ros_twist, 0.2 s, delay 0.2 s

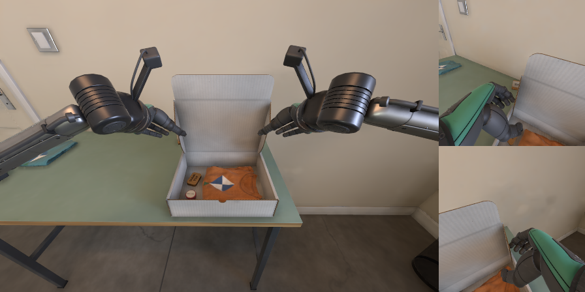R 575 -135 242, 49 51 -71, 73 -68 1, 46, tips 15 16 124, 21 78 126, 4 77 125, -12 78 121, -28 80 109. L 575 121 239, 46 -53 -71, -75 -66 0, 46, tips 15 -16 124, 21 -77 125, 4 -77 125, -13 -78 121, -27 -80 109. Base. Head 0 22. Camera 186 0 441, 83 0 -56, 0 -100 0

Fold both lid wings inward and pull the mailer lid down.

right_twist: {linear: {x: -0.054, y: -0.002, z: -0.036}, angular: {x: 0.00, y: -0.03, z: 0.11}}
right_gripper: {position: 0.044}
right_thumb: {thumb_x: 0.000, thumb_y: 0.000, thumb_z: 0.000}
right_index: {index_x: 0.000, index_y: 0.000, index_z: 0.000}
right_middle: {middle_x: 0.000, middle_y: 0.000, middle_z: 0.000}
right_ring: {ring_x: 0.000, ring_y: 0.000, ring_z: 0.000}
right_little: {little_x: 0.000, little_y: 0.000, little_z: 0.000}
left_twist: {linear: {x: -0.055, y: 0.005, z: -0.037}, angular: {x: 0.00, y: 0.01, z: -0.14}}
left_gripper: {position: 0.044}
left_thumb: {thumb_x: 0.000, thumb_y: 0.000, thumb_z: 0.000}
left_index: {index_x: 0.000, index_y: 0.000, index_z: 0.000}
left_middle: {middle_x: 0.000, middle_y: 0.000, middle_z: 0.000}
left_ring: {ring_x: 0.000, ring_y: 0.000, ring_z: 0.000}
left_little: {little_x: 0.000, little_y: 0.000, little_z: 0.000}
cmd_vel: {linear: {x: 0.000, y: 0.000}, angular: {z: 0.00}}
head: {pan: 0.00, tilt: 0.00}
